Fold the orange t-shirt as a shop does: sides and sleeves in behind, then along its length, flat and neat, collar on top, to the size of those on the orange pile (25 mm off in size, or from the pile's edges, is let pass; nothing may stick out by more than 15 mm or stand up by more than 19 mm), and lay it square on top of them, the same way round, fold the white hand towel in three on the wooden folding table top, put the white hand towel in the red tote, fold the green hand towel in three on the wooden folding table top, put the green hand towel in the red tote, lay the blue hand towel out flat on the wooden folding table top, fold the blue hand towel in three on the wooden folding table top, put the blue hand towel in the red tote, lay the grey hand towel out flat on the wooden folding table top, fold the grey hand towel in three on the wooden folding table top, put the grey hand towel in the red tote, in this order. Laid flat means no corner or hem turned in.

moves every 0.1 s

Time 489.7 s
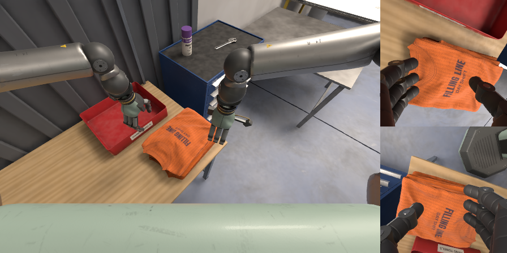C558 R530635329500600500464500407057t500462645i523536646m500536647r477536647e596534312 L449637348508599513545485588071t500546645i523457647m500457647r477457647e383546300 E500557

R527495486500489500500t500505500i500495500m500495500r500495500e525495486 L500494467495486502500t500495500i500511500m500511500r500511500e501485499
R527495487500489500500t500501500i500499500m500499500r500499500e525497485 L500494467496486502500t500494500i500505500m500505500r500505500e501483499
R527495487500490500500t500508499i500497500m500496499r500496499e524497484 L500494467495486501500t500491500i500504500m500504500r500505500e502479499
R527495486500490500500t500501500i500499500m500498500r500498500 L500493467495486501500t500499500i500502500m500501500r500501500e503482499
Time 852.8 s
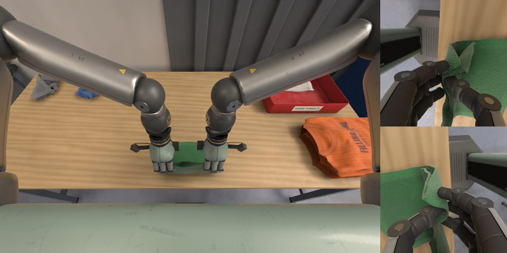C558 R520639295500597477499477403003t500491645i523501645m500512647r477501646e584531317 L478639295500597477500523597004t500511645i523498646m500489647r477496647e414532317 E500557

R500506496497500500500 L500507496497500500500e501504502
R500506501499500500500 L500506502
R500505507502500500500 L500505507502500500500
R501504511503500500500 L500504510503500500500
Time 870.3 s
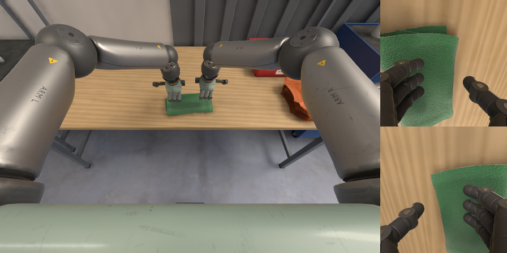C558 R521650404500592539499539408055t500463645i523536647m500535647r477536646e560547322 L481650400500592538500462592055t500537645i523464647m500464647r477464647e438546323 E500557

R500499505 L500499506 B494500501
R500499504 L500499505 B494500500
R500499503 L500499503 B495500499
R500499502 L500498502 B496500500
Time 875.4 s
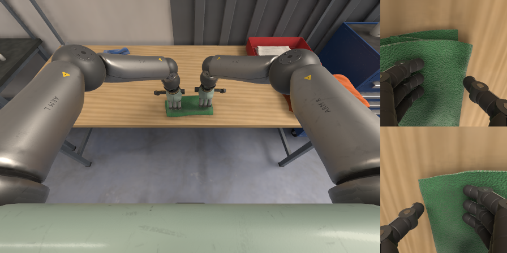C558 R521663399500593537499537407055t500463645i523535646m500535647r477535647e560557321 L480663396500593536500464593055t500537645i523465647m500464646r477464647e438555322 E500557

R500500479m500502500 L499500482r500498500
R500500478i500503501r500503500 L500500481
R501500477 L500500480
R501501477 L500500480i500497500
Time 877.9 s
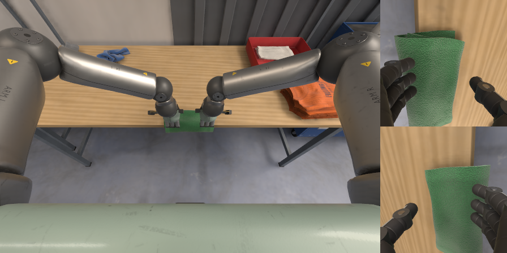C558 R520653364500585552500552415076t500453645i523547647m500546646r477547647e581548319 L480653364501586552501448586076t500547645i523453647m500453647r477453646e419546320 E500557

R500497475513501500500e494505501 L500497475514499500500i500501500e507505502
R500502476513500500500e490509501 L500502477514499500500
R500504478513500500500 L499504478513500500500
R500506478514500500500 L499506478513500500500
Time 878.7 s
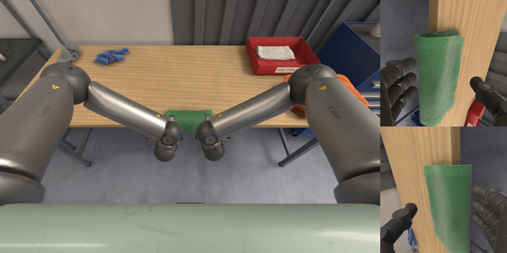C558 R520656347499560580499580440076t500453645i523546647m500546646r477547647e575569318 L480656348501560580500420560077t500547645i523454647m500453647r477454646e425568319 E500557

R503513488513501499500e517559475 L500513488513499500500e486562475
R503518489514501499500e500537484 L499518489514499500500e498543481
R500520492514501500500e482515497 L498520492514499501500e514520494
R499520498513500500500e472506503 L499521498513500501500e525507502
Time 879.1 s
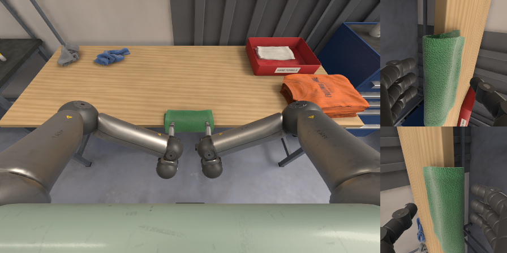C558 R520663344501546589499589454076t500452645i523546647m500546646r477547647e576588311 L480662344501546589500411546077t500547645i523454647m500453647r477454646e423589311 E500557

R500518504511500500500e469501505 L499519504511500500500e530500506
R500515509508500500500 L500515509508500500500e529496506
R500511512505500500500 L500511512505500500500e526494506
R500507510 L500507511
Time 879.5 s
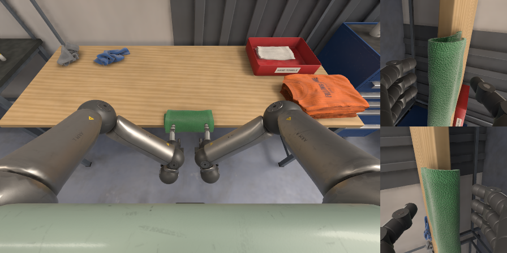C558 R520671347501532595499595468076t500452645i523546647m500546646r477547647e565589312 L480671348501532595500405532077t500547645i523454647m500453647r477454646e435588313 E500557

R500503505
L500500500
hold
hold
hold
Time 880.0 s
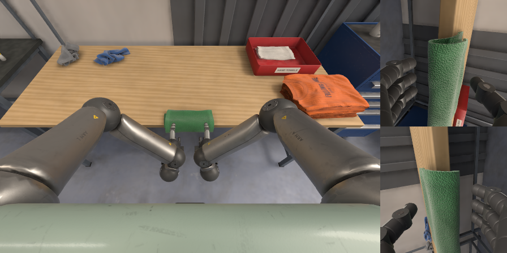C558 R520671349501532595499595468076t500452645i523546647m500546646r477547647e563588313 L480671349501532595500405532077t500547645i523454647m500453647r477454646e437587314 E500557

hold
R500499500
hold
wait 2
R500499500 L500500500
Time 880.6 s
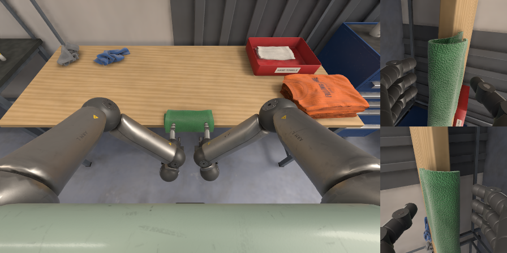C558 R520671349501532595499595468076t500452645i523546647m500546646r477547647e562588313 L480671349501532595500405532077t500547645i523454647m500453647r477454646e437587314 E500557

R500500502 L500501502
R499501503501499500500 L500501504
R499501504 L500501504
R500500504 L500501504
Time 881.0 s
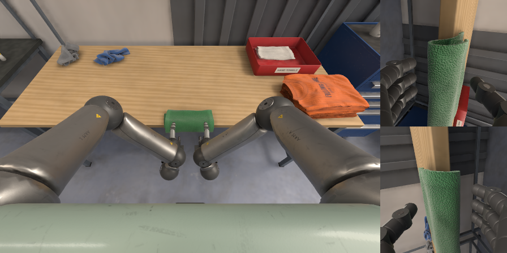C558 R520672351500531595500595469076t500452645i523546647m500546646r477547647e559586314 L480672351501532595500405532077t500547645i523454647m500453647r477454646e440586314 E500557

R500500504 L500501504
R500501504 L501500504
R500500504 L500500504
R500499505 L500499504
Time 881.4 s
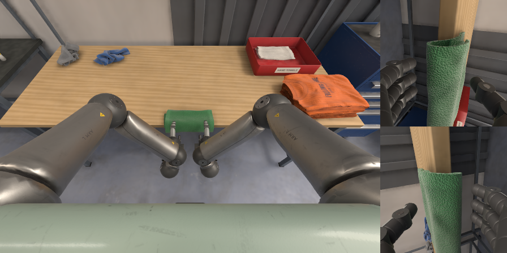C558 R520673353500531595500595469076t500452645i523546647m500546646r477547647e557585314 L480673354501532595500405532077t500547645i523454647m500453647r477454646e443584315 E500557

R499499505 L500499505
R500499504 L500499505
R501499504 L500499504
R500498505 L500499504
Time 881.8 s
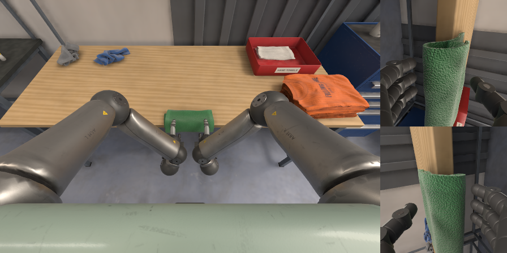C558 R520673356500531595500595469076t500452645i523546647m500546646r477547647e554583315 L480673356501532595500405532077t500547645i523454647m500453647r477454646e445582316 E500557

L500499503
hold
hold
hold
R500500499500500499500t500502500i500497500m500497500r500497500 L500498498t500498500i500503500m500503500r500504500
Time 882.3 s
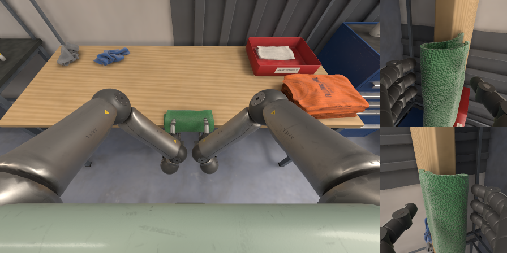C558 R520672357500531595500595469076t500452645i523546647m500546646r477547647e554582315 L480673357501532595500405532077t500547645i523454647m500453647r477454646e446582316 E500557

R501500499500501499500t500504500i500495500m500495500r500495500 L501498497t500496500i500505500m500505500r500506500
Rm500495500r500495500 Li500505500
R500498499t500504500i500495500m500495500r500495500 L500498499t500495500i500505500m500505500r500505500
Rt500505500i500495500m500495500r500495500 L500498499501500500500t500495500i500505500m500505500r500505500
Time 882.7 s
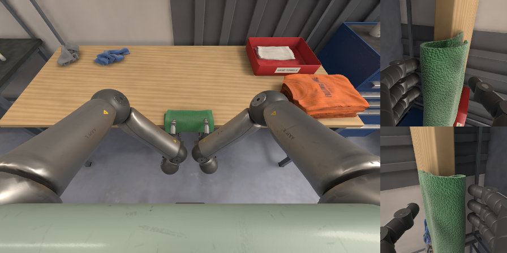C558 R520673357501531595500595469069t500455645i523542647m500542646r477542647e554583315 L480672357501532595500405532069t500544645i523458647m500457647r477459646e446582316 E500557

R500497499i500495500m500495500r500495500 L500498499t500495500i500505500m500505500r500505500
Rt500505500i500495500m500495500r500495500 Lt500495500i500505500m500505500r500505500
R500498499t500505500i500495500m500495500r500495500 Lt500495500i500505500m500505500r500505500
Rt500505500i500495500m500495500r500495500 L500498499t500495500i500505500m500505500r500505500
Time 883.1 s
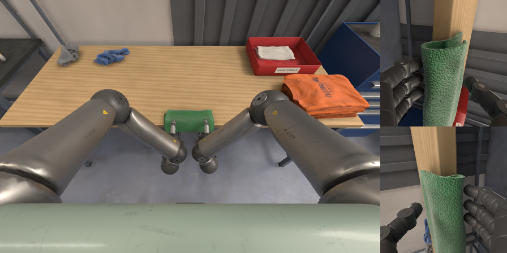C558 R520672357501531595500595469059t500460645i523536647m500536646r477537647e555582315 L480672357501531595500405531058t500539645i523464647m500463647r477465646e445582316 E500557

R500498499t500505500i500495500m500495500r500495500 Lt500495500i500505500m500505500r500505500
Rt500505500i500495500m500495500r500495500 L500498500t500495500i500505500m500505500r500505500
R500498499t500505500i500495500m500495500r500495500 L500498499t500495500i500505500m500505500r500505500
R500498499t500505500i500494500m500495500r500495500 L500498499t500495500i500505500m500506500r500505500
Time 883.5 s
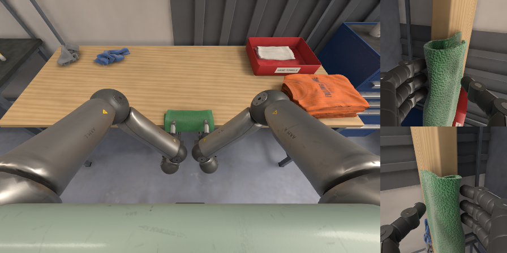C558 R520672357501531595500595469046t500466645i523530647m500530647r477530647e555582315 L480671357501531595500405531046t500533645i523470647m500469647r477471646e445582316 E500557

Rt500505500i500494500m500495500r500495500 Lt500495500i500505500m500506500r500504500
R500498499t500505500i500494500m500495500r500495500 L500498499t500495500i500505500m500506500r500504500
Rt500505500i500494500m500495500r500495500 L500498499t500495500i500505500m500506500r500504500
Rt500505500i500494500m500495500r500495500 Lt500495500i500505500m500506500r500504500
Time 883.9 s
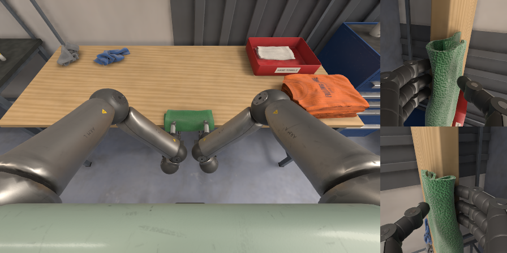C558 R520671357501531595500595469035t500471645i523523647m500524647r477525647e555582316 L480671357501531595500405531034t500528645i523476647m500477647r477476646e445581316 E500557

R500499499t500505500i500494500m500495500r500495500 Lt500495500i500505500m500506500r500504500
Rt500505500i500494500m500495500r500495500 Lt500495500i500505500m500506500r500504500
Rt500505500i500494500m500495500r500494500 Lt500495500i500505500m500506500r500504500
Rt500505500i500494500m500495500r500494500 Lt500495500i500505500m500506500r500504500
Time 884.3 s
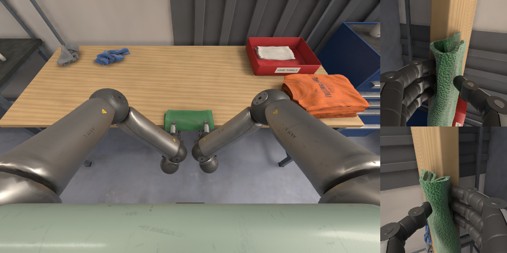C558 R520671357501531595500595469024t500477645i523516647m500519647r477519647e555582316 L480671357501531595500405531021t500522645i523482647m500483647r477480646e445581316 E500557

Rt500505500i500494500m500495500r500494500 Lt500495500i500505500m500506500r500504500
Rt500505500i500494500m500495500r500494500 Lt500495500i500506500m500506500r500504500
Rt500505500i500493500m500494500r500494500 Lt500495500i500506500m500506499r500505500
Rt500506500i500493499m500494499r500494499 Lt500495500i500506500m500507499
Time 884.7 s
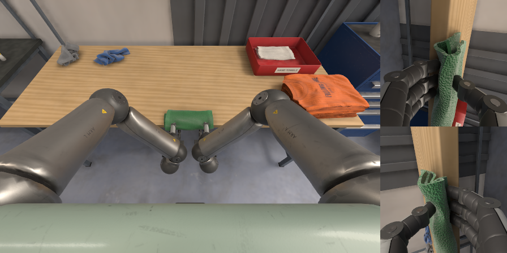C558 R520671357501531595500595469017t500481645i523511648m500515648r477513647e555582316 L480671357501531595500405531011t500518645i523488647m500489647r477484647e445581316 E500557

Rt500506500i500492499m500493499r500493499 Lt500494500i500506500m500507499r500505500
Rt500504500i500492499m500492499r500493500 Lt500494499i500506499r500505500
Rt500501499i500492498r500494499 Lt500498499i500507499m500508499r500506500
Ri500495498m500492499r500492499 Lm500503499r500506500
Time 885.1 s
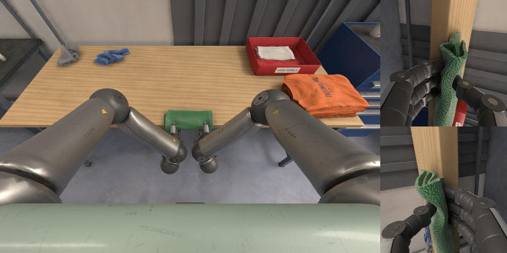C558 R520671357501532595500595468013t500482646i523507648m500512648r477509648e555582316 L480671357501531595500405531009t500518646i523493647m500491648r477487648e445581317 E500557

Rm500491498r500492498 Li500506499r500507499
Rm500491499 Li500505500r500508499
Rm500491499r500494499 Lr500508499
Rt500507497i500496498m500495497r500496498 Lr500508499
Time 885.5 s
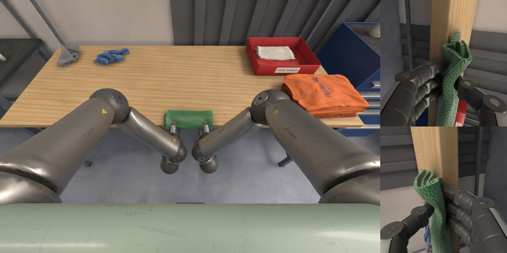C558 R520671357501532595500595468012t500479646i523506648m500508649r477504648e555582316 L480671357501531595500405531010t500520646i523497648m500492648r477492648e445581317 E500557

Rt500513496i500493497m500493496r500494497 Li500503499r500508499
Rt500518493i500491496m500490494r500492495 Lt500491497i500505498m500505498r500505498
Ri500491496m500490495 Lt500486495i500508496m500508497r500506496
Lt500482493i500509496m500510496r500508495
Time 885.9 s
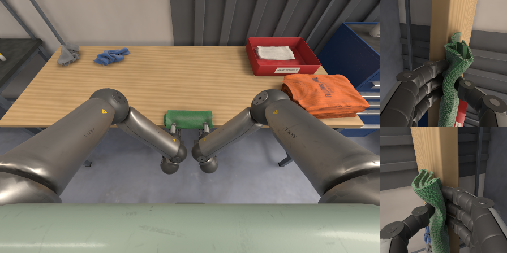C558 R520671357501532595500595468010t500481645i523504647m500508648r477503647e555582316 L480671357501531595500405531009t500519646i523499647m500493647r477496647e445581317 E500557

Rr500492497 Li500508496
hold
hold
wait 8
Lt500496498i500497500m500497500r500496500
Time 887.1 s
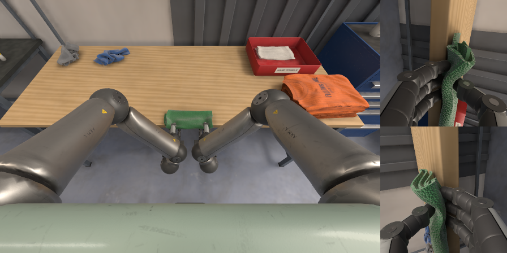C558 R520671357501532595500595468010t500481645i523503647m500509648r477503647e555582316 L480671357501531595500405531007t500518646i523500646m500493647r477497646e445581316 E500557

Lt500507500
Lt500512502i500497500r500496500
Lt500512502i500497500m500500499r500496501
Lt500512502i500497500
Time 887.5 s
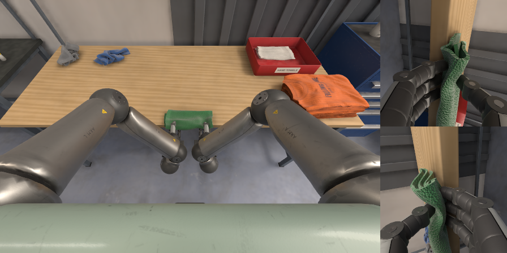C558 R520671357501532595500595468010t500481645i523503646m500509648r477503647e555582316 L480671357501531595500405531019t500527647i523496646m500491647r477493646e445581316 E500557

Lt500512501i500497500
Lt500512501i500496500
Lt500512500i500496500
Lt500512500
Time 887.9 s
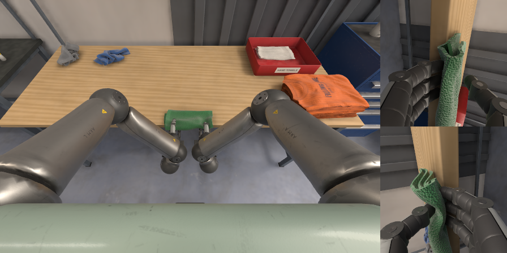C558 R520671357501532595500595468010t500481645i523503646m500509648r477503647e555582316 L480671357501531595500405531033t500541648i523492646m500491646r477491647e445581316 E500557

Lt500512499
Lt500512499
Lt500510499
Rt500498499i500503500m500502499r500503500
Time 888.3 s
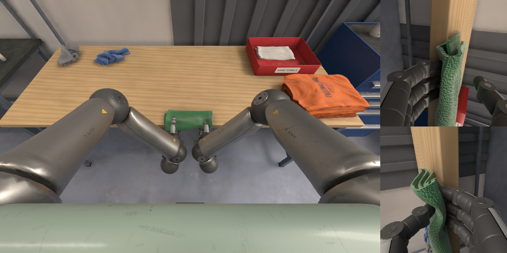C558 R520671357501532595500595468010t500481645i523503646m500509648r477503647e555582316 L480671357501531595500405531044t500553647i523491646m500491646r477491647e445581316 E500557

Rt500489502 Lt500505500
Rt500488502i500503500m500500499r500503500 Lt500504500
Rt500488502i500504500r500503500 Lt500504500
Rt500488501i500504500r500503500 Lt500504500
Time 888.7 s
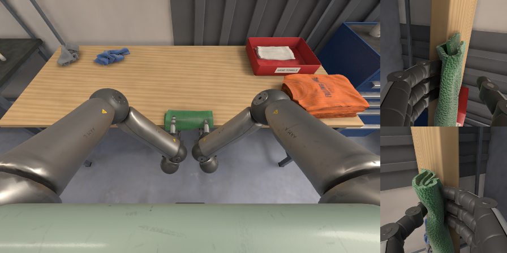C558 R520671357501531595500595469024t500468647i523507646m500510647r477506647e555582316 L480671357501531595500405531050t500559647i523491647m500491646r477491647e445581316 E500557

Rt500488501r500504500 Lt500504500
Rt500488500 Lt500504500
Rt500488500 Lt500504500
Rt500488499 Lt500504499
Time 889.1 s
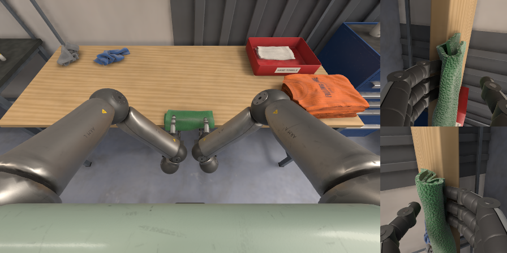C558 R520671357501531595500595469037t500455648i523509646m500510647r477510647e555582316 L480671357501531595500405531055t500564647i523491647m500491646r477491647e445581316 E500557

Rt500489499 Lt500504499
Rt500491499 Lt500504499
Rt500494500
Rt500496500 Lt500503500
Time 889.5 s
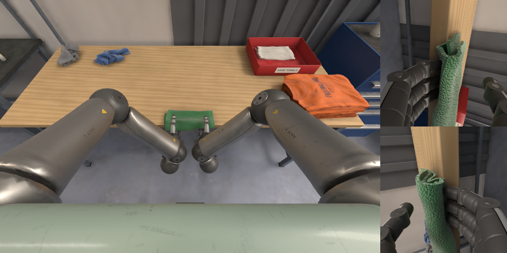C558 R520671357501531595500595469046t500446647i523509646m500510647r477510647e555582316 L480671357501531595500405531059t500567646i523491647m500491646r477491647e445581316 E500557

Rt500496500 Lt500503500
R500501496t500496500 L500500497t500503500
R500502494t500496500 L500502494t500504499
R500504492t500496500 L500504492t500505499
R500505491t500496500 L500505492t500505498
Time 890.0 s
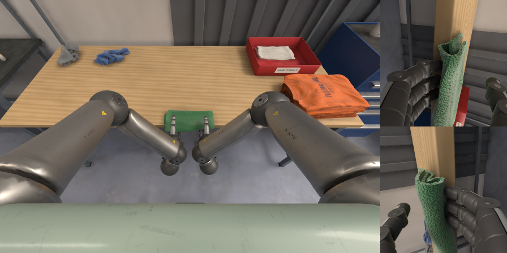C558 R520672356501531595500595469051t500441647i523509646m500509647r477510647e556584315 L480672356501531595500405531063t500571646i523491647m500491646r477491647e444583316 E500557

R500506491500499501500t500496500 L500507492499500500500t500505498
R500507493t500496500 L500508492t500505498
R500508494500500500500t500496500 L500508494
R500509495t500496499 L500509495t500503499
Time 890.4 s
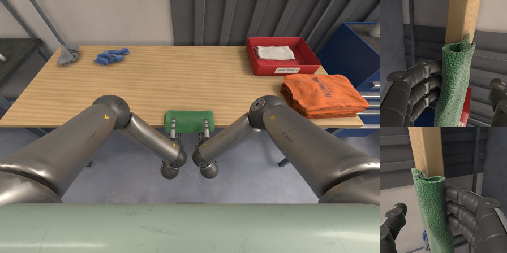C558 R520676352500532595500595468056t500436647i523509646m500509647r477510647e555586314 L480676353501532595500405532070t500578644i523491647m500491646r477491647e445586314 E500557

R500510497t500496499 L500510496t500503499
R499510498t500496499 L500510497t500503499
R500508499 L500507499t500504498
R500507499t500497500 L500505500t500505498
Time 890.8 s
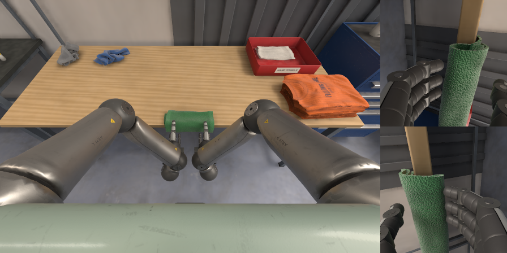C558 R520681352500532595500595468060t500432646i523509646m500509647r477510647e551589312 L480680352501532595500405532073t500582642i523491647m500491646r477491647e448588313 E500557

Rt500497500 Lt500505497
R500501499t500497499 L500500499t500505497
Rt500495499
hold
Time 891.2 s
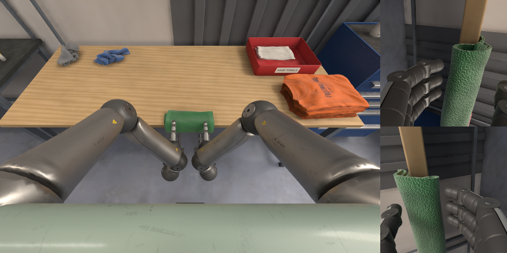C558 R520682352500532595500595468063t500429646i523509646m500509647r477510647e550589312 L480681352501532595500405532078t500586640i523491646m500491646r477491647e449588313 E500557

Rt500496499
Rt500495498
Rt500494497
hold
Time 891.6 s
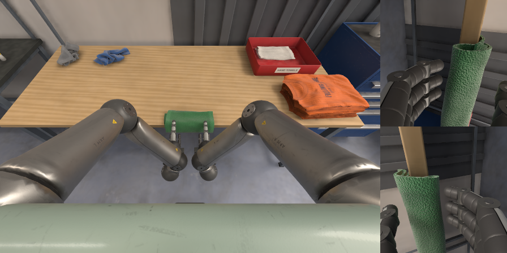C558 R520682352500532595500595468070t500423644i523509646m500509647r477510647e550589312 L480681352501532595500405532079t500588639i523491646m500491646r477491647e449588313 E500557

Rt500496498
hold
hold
Rt500498499
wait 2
R500495496 L500496496
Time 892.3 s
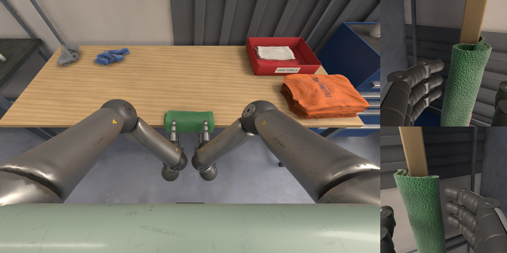C558 R520682352500532595500595468074t500418642i523509646m500509647r477510647e550589312 L480681352501532595500405532079t500588639i523491646m500491646r477491647e449588313 E500557

R500492493t500499500 L500493493501500500500
R500491491 L500492491
R499491492501501500500t500498499 L500493492
R500494495t500496498 L500495495
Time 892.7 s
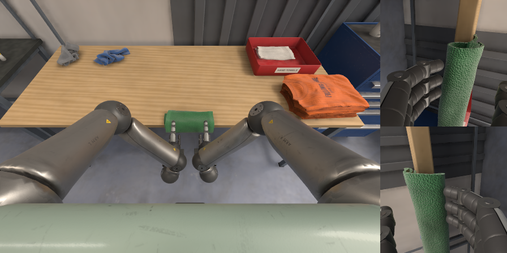C558 R520679350501532595500595468075t500417641i523509646m500509647r477510647e556590312 L480679350500531595500405531079t500588639i523491646m500491646r477491647e444589313 E500557

Rt500496497
Rt500496498
Rt500498499
hold
hold
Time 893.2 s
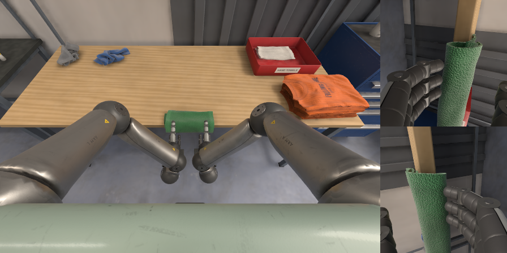C558 R520678349501531595500595469080t500412639i523509646m500509647r477510647e556591312 L480678349501531595500405531079t500588639i523491646m500491646r477491647e444590313 E500557

R500498499t500501500
Re502499503 L501498499e499502501
Rt500499500e506502503 Le495505501
Rt500499500e509506503 Le491507502
